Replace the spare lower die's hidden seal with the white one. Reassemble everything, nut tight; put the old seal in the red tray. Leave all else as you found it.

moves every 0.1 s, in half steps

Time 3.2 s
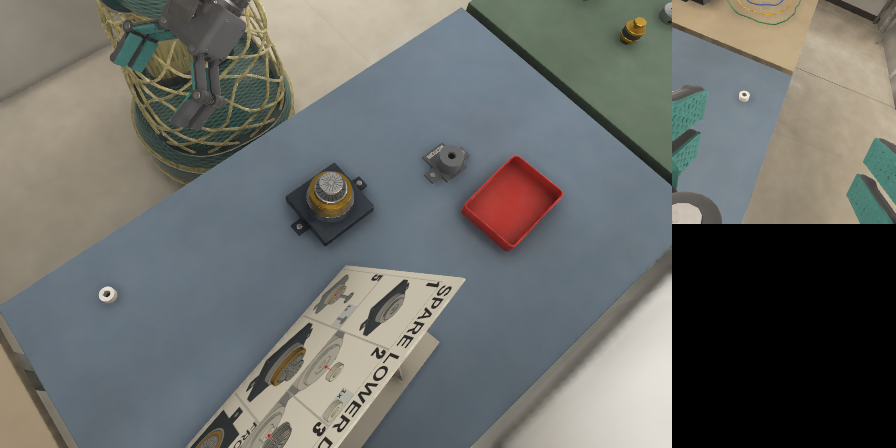C568 R444629351439556444430495571112e379532403

hold
hold
R502504502502500498500
R506512506504502494500
R510520508506502492500e502502496
R516528510508504488500e504504496
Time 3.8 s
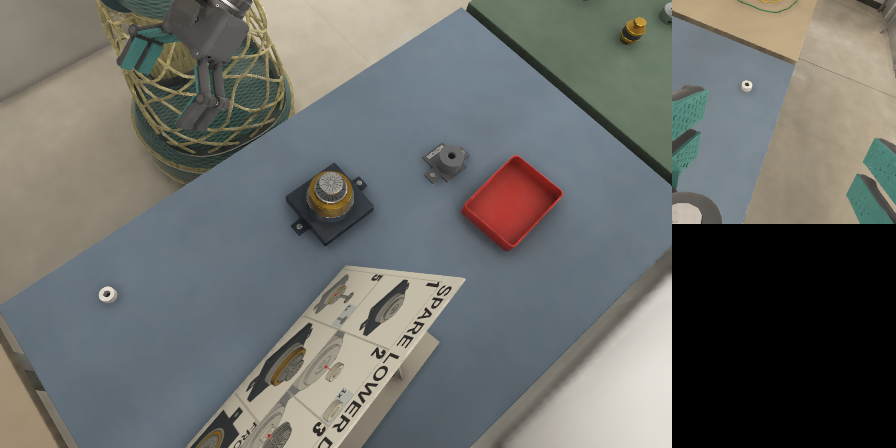C568 R445633352441561447431496572112e379532402

R520534514510506484500e502506492
R524540518512506480500e500506488
R528546524516508476500e500508484
R534548528518512474500e500510484
R542552534520514470500e500512482
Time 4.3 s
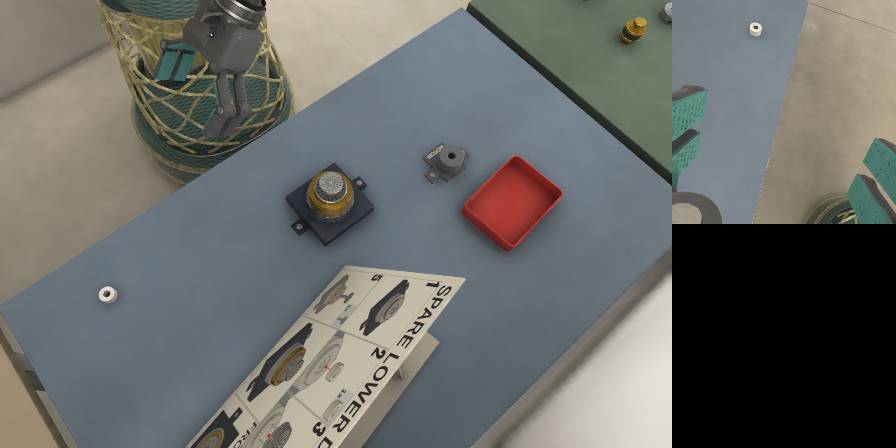C568 R452643358450576459436499577112e381535399

R550554538522516466500e500514480
R556554544524520462500e500516476
R564552548526524460500e498518474
R572546552528528458500e498518474
R582540554530534456500e498522472
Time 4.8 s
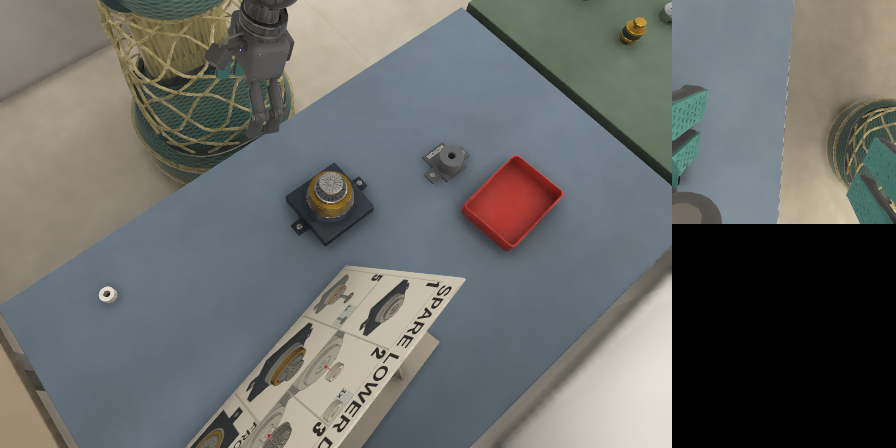C568 R468658370474596486454500589112e382539394

R590532554530538456500e498522470
R596524552532542454500e498524466
R602512548534546454500e496526466
R606500538536552454500e496528466
R610492528538556456500e496530464
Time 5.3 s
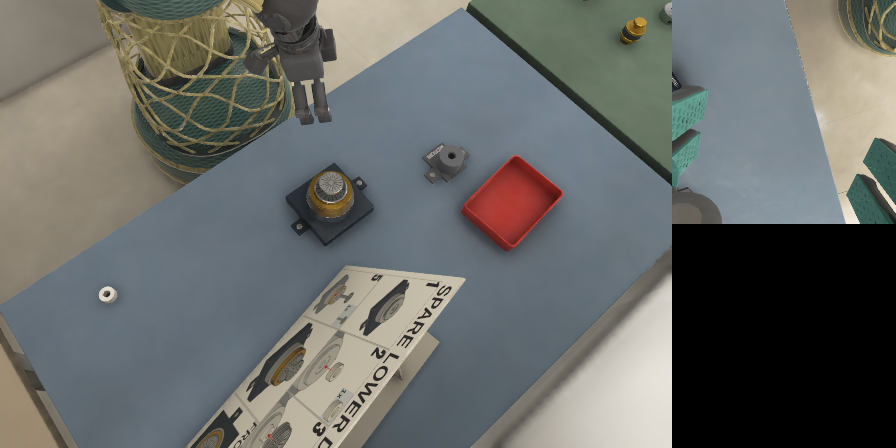C568 R498663384520596520496481598112e384545386

R610482516538558456500e496532464
R608474502538562458500e494534464
R602468490540566460500e494534462
R594468480540564462500e492536460
R582472474538562466500e492540460
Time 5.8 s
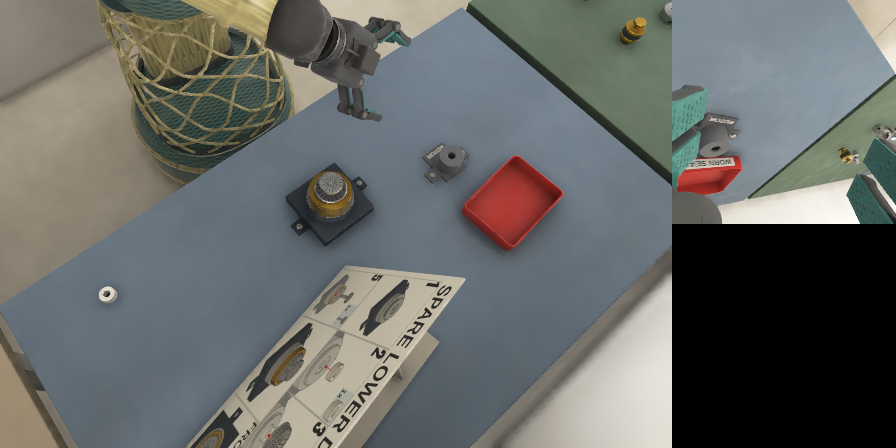C568 R526656382564573525536443574112e385552378

R568476470538562468500e490542460
R554480462536562470500
R540486454534562476500
R528498446534562480500
R516506440534562484500e490548460
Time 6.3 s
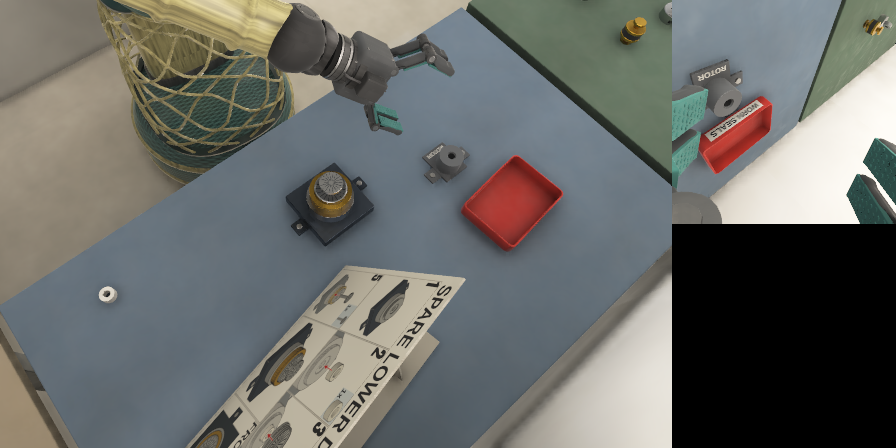C568 R538653370586551500550417524112e384562369

R502510432536564488500e488548462
R492510428540570490500e486546464
R484504426546572490500e484542468
R478496426550572488500e482538472
R474488428552570488500e480534476
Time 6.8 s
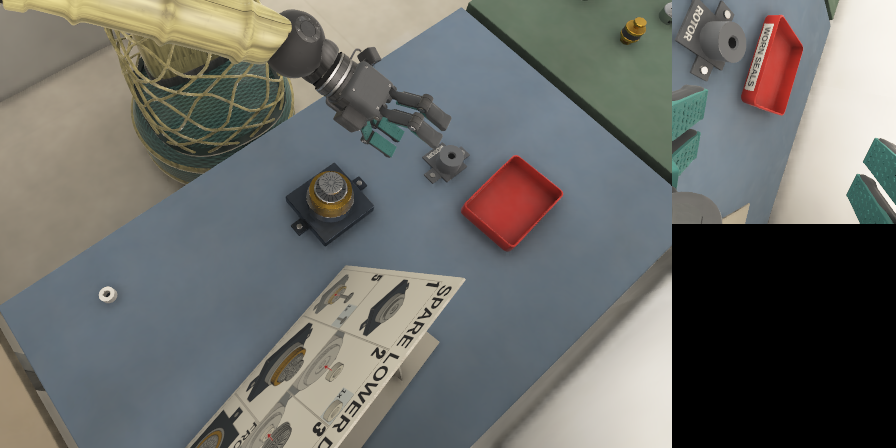C568 R535653350579551467535417456112e380573361

R470486434554568486500e478530480
R466488442554564488500e480526482
R460494452550560490500e480524484
R458498462548558492500e482522486
R458502470546556494500e484520488
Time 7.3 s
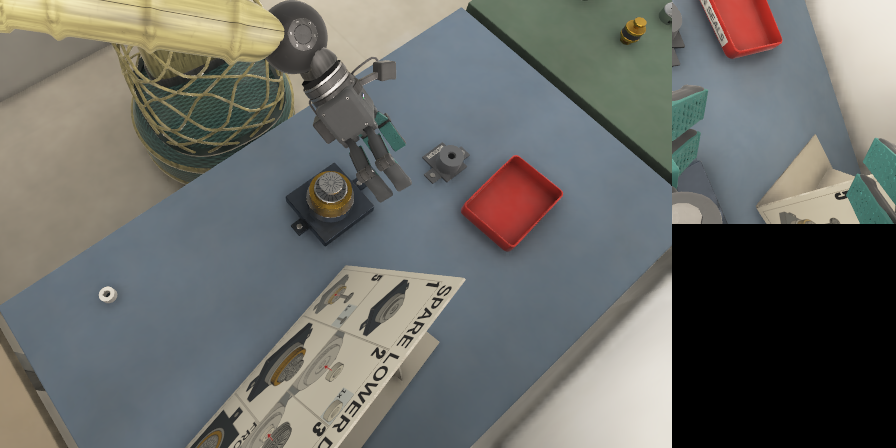C568 R524651337561564454488450414112e374581356

R458504480542552496500e486518488
R458504486540546496500e484518490
R460504490538542498500e484516492
R462504498534538500500e488514492
R466504502530534500500e490514492
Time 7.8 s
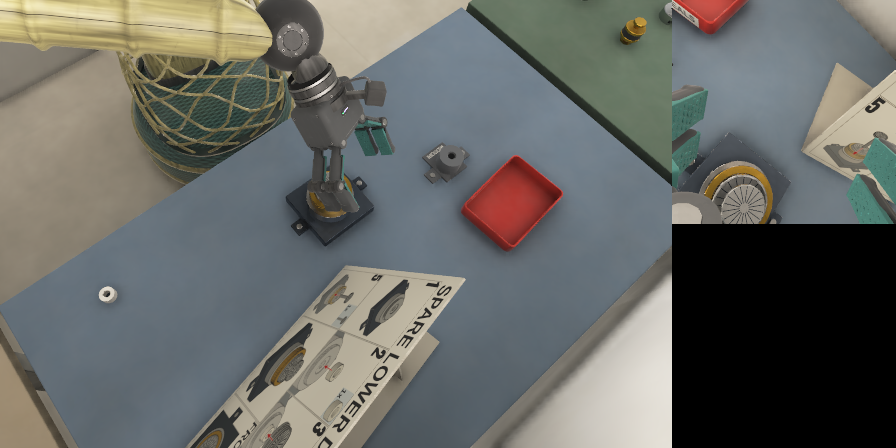C568 R513653334544580458451482415112e369585353

R468502502526530502500e490512494
R472502504524526502500e492510496
R478500506520522502500e494508496
R482500506518518502500e496508496
R484500506514514502500e496506498
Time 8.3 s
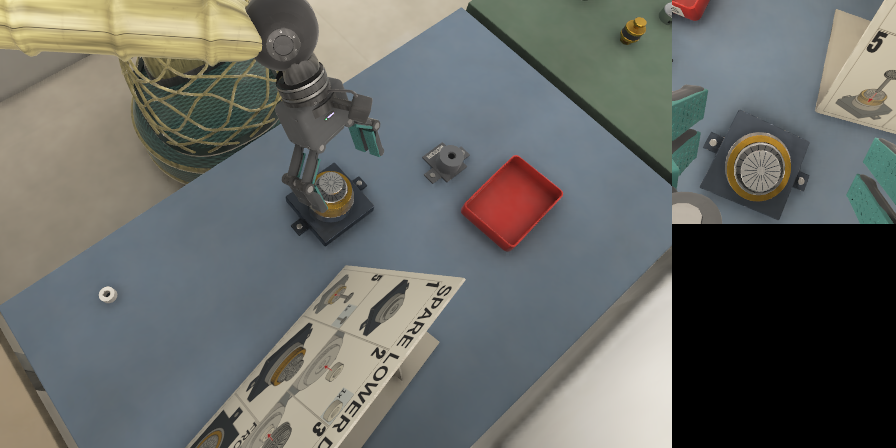C568 R506653335535588466433498426112e367588352

R488502504510510502500e498506498
R494500504506506502500
R498498502
hold
hold
hold
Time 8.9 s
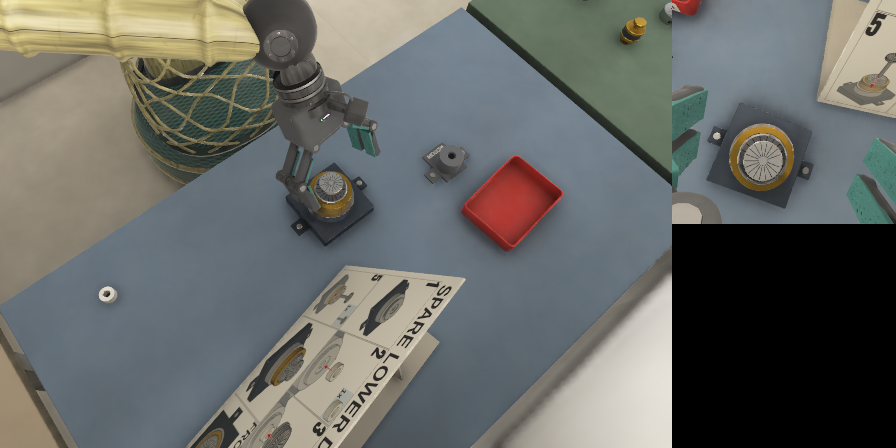C568 R505653336533589468431500428112e366589351

R500514508500500500470
R498526514500500500460
R496536516500500500460
R496538514500500500462
R498534508
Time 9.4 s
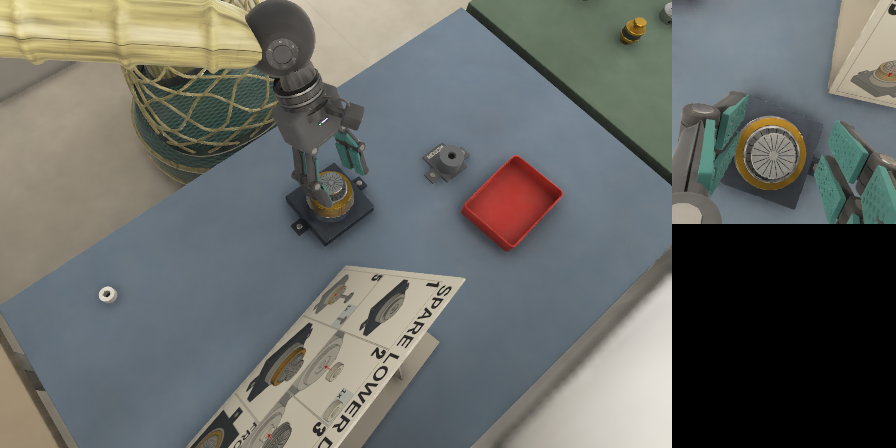C568 R504659338533589468430500428065e366591350

R500524504
R500512502
R500504500
hold
hold
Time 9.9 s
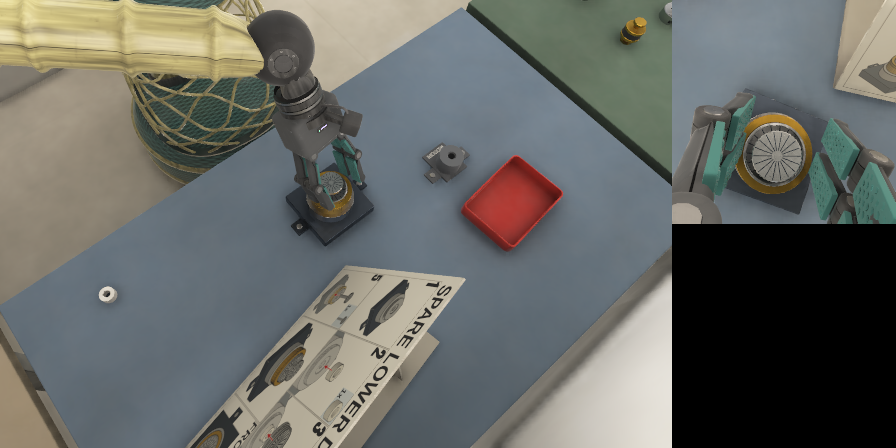C568 R504664339533589469430500428056e367592350

R500500502500500500465
hold
hold
hold
R502496500
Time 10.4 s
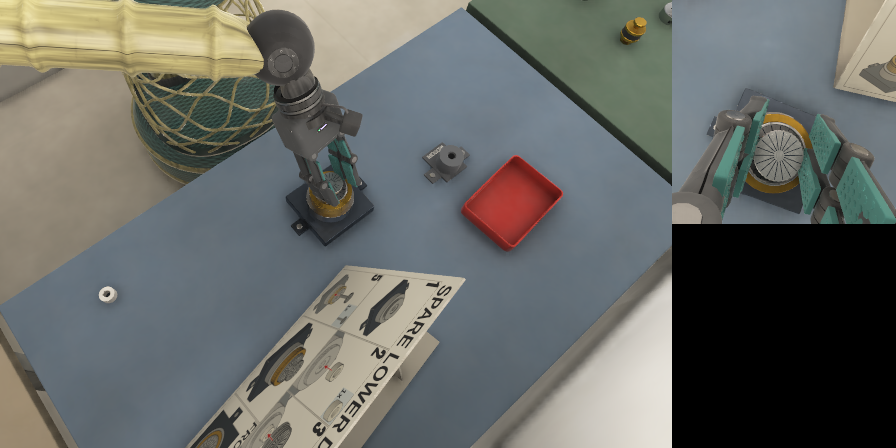C568 R504664339533589469430500428036e366592350

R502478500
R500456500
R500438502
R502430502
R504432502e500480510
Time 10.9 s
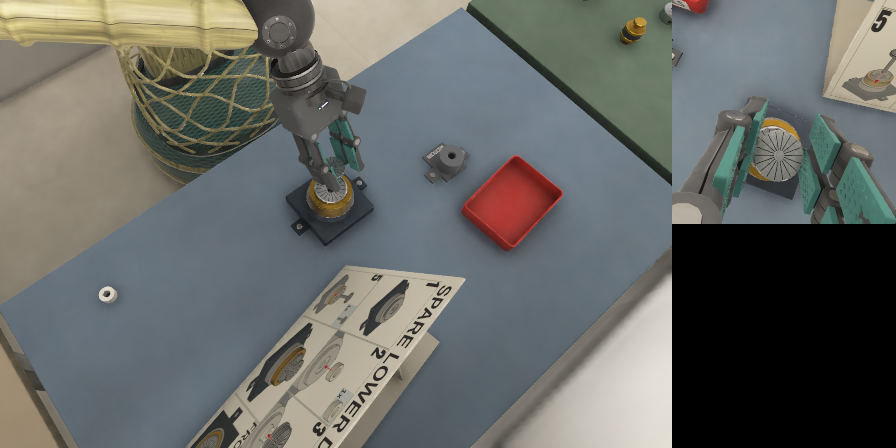C568 R505650339533589469431500428036e366587352

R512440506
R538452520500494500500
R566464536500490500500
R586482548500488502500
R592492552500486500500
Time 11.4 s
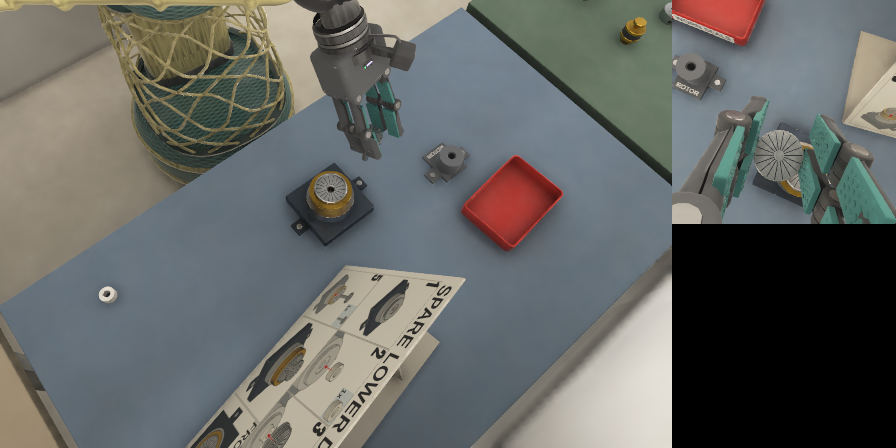C568 R520640348534590472436500423036e378582355

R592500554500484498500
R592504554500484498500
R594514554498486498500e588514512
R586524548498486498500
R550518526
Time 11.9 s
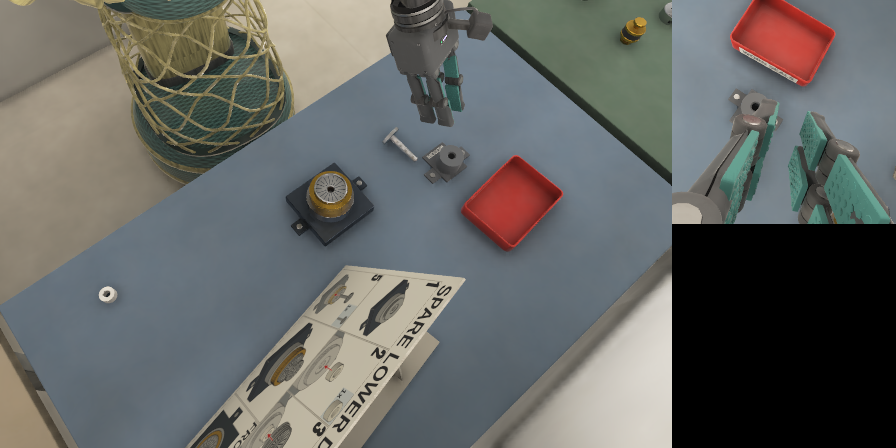C568 R544644361538590476447500415021e401584359

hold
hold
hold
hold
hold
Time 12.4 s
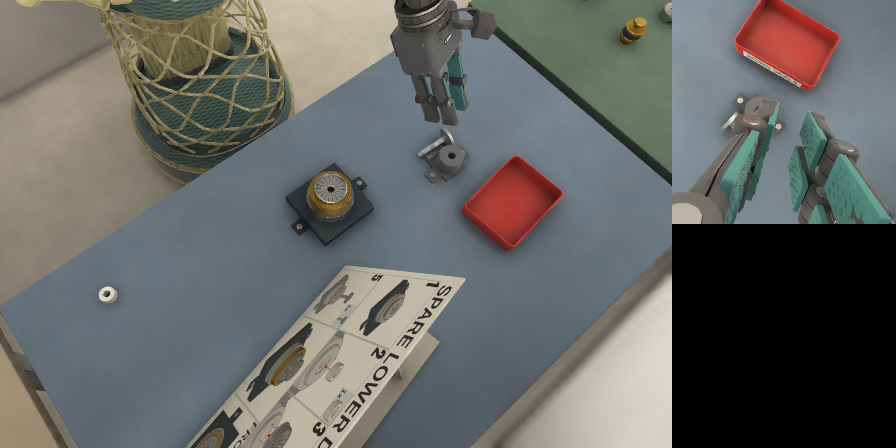C568 R544644361538589476447500415021e403585359

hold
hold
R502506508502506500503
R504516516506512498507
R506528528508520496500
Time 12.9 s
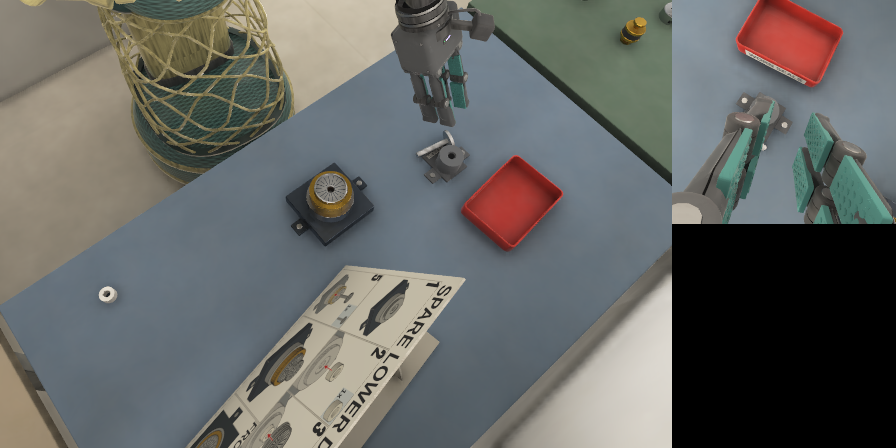C568 R545646364538589476442503419028e403585359

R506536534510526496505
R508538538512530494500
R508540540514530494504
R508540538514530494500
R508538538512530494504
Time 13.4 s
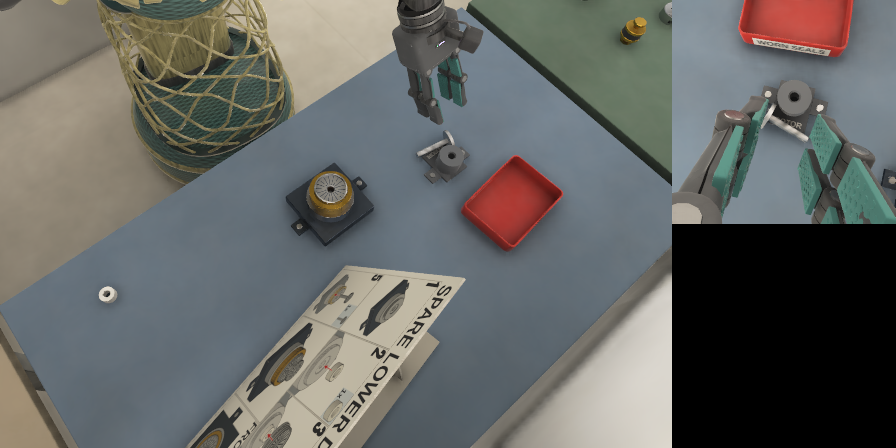C568 R547657374536590477422515439041e409585361

R508538538512528496500
R508536534510526496500
R508538524508522496500
R510540514506514498500
R512536504504508498500
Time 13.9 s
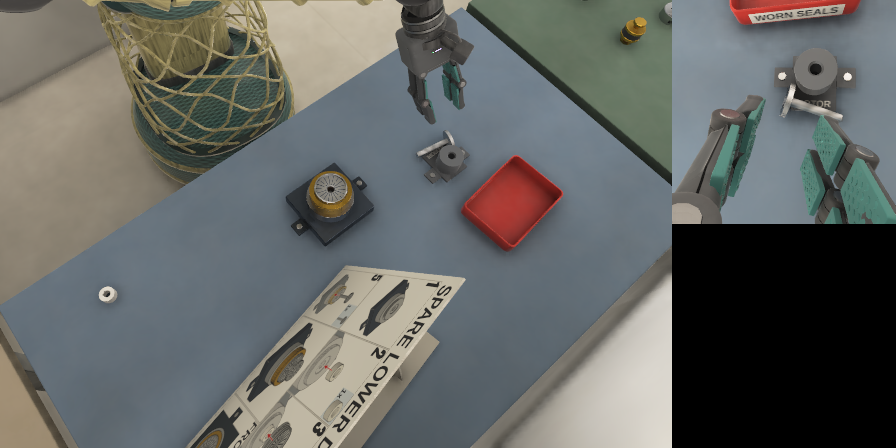C568 R549668380534591477412522457042e416587363

R510528496502502500503
R504514498
R502504500
hold
hold
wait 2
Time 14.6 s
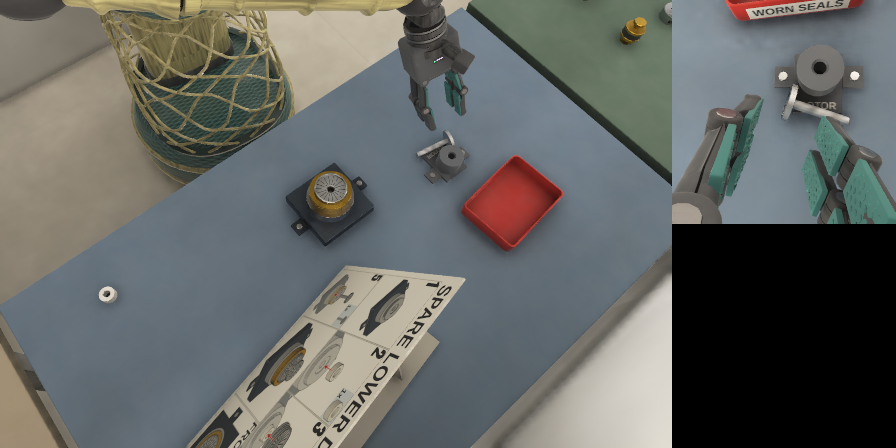C568 R550671380534591477412522458045e418589362

R506514496500502500483
R514530490500506500477
R516536490
R512530492
R508524492
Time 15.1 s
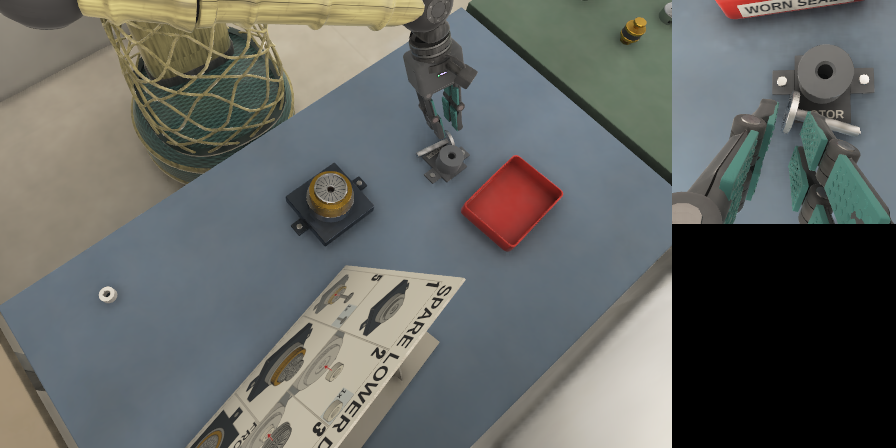C568 R553677378533591476411522460022e421593362

R508520494
R506512498
hold
hold
R498500500500502500478
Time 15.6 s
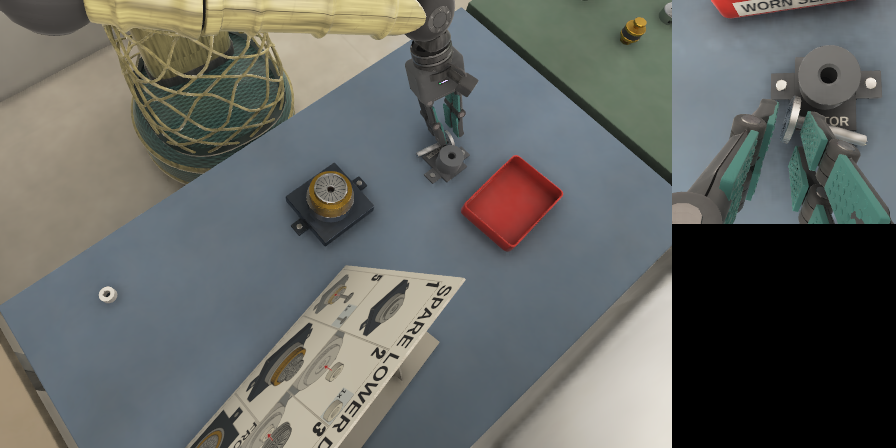C568 R554680377533591476411522460022e422595362

hold
R500500502
hold
hold
hold
R500492502
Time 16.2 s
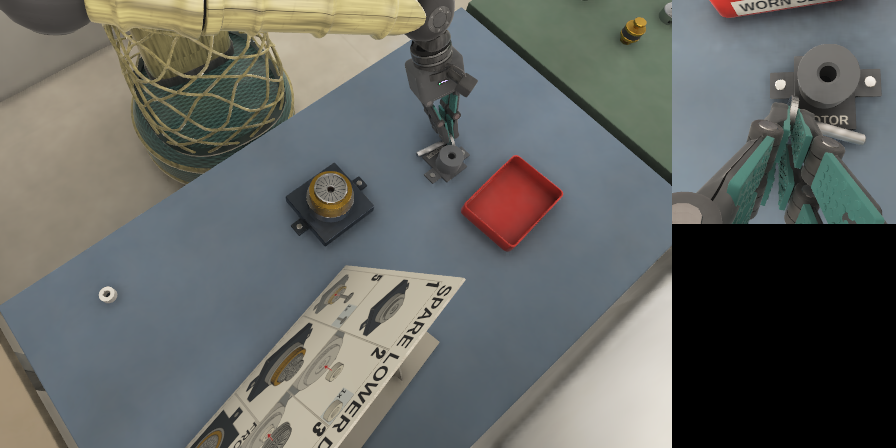C568 R554680377533591476411522461005e423594362

R500482506
R500480518
R500488534
R502496538
R502498532
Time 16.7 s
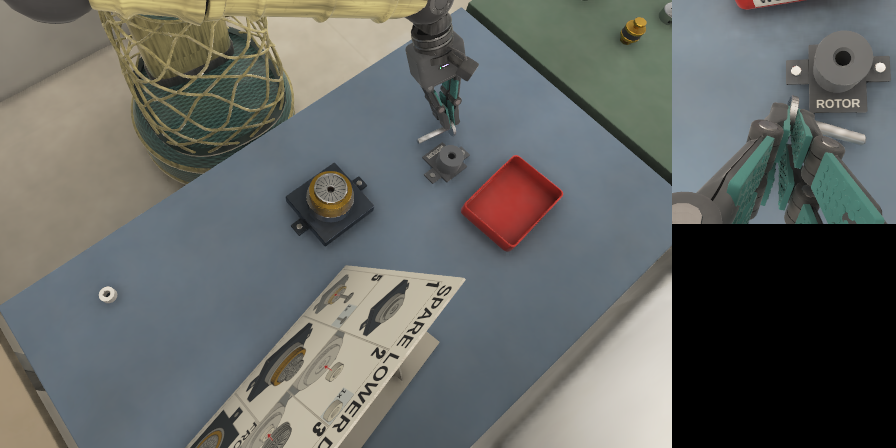C568 R554677383533591476411522461005e424592364

R500498522
hold
R500500502
hold
hold
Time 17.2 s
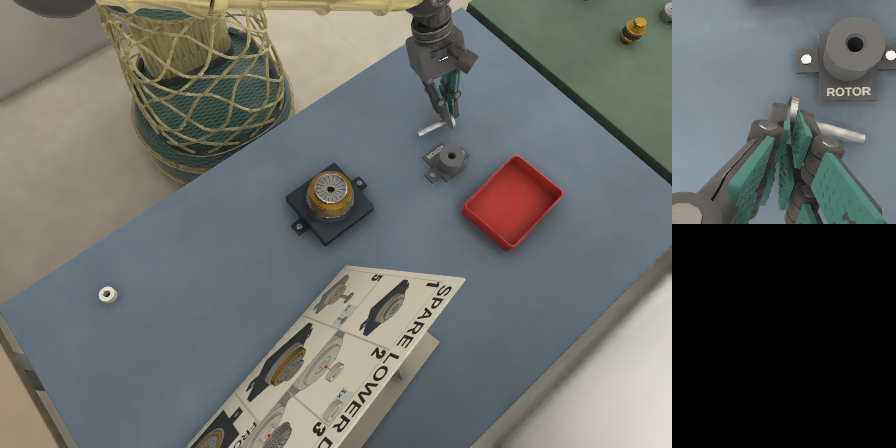C568 R555677386533591476411522461005e425591365

R500504500
R500512500
R500514500
R500512502498500500516
R500506502
